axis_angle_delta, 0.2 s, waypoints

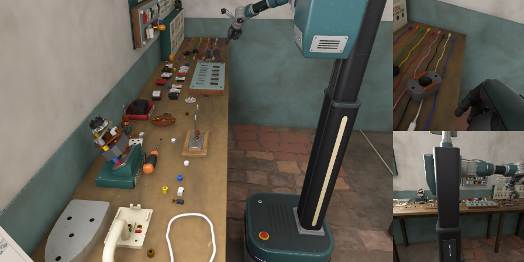R 342 -767 920, 37 -8 -92, -19 -98 0, 15, tips 15 26 124, 15 68 125, 6 44 74, -10 40 66, -22 39 59. Base. Camera 344 1088 1375, 9 -86 -51, -99 -10 0

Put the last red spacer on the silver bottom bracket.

position: 0.0 -0.1 -0.2; rotation: -0.11 0.00 0.99 0.7; gripper: 1.5; thumb: 0.0 0.0 0.0; index: 0.0 0.0 0.0; middle: 0.0 0.1 0.0; ring: 0.0 0.0 0.0; little: 0.0 0.0 0.0
base: 0.0 0.0 0.0
